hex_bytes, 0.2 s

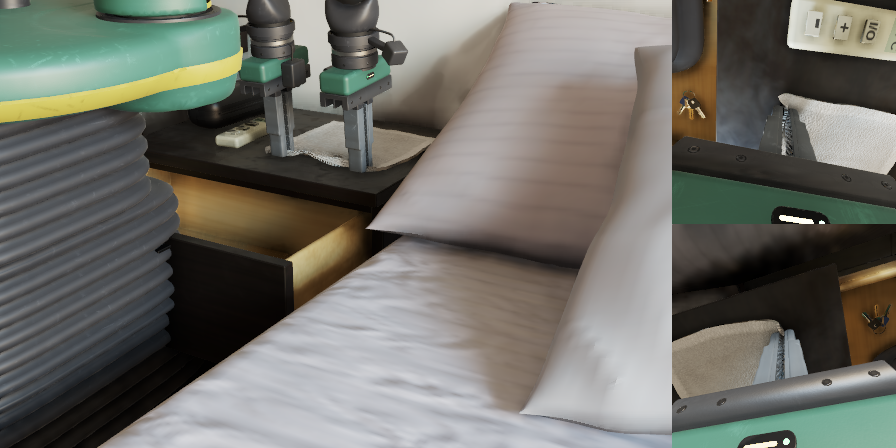R 31 397 1256, 5 100 7, -58 9 -81, 5. L -86 398 1337, 5 100 7, 57 -9 82, 7. Base. Camera 570, 0 37 93, 100 1 0

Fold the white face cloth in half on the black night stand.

7FF7F9801800800800F0D800800800800800800EDB800800800
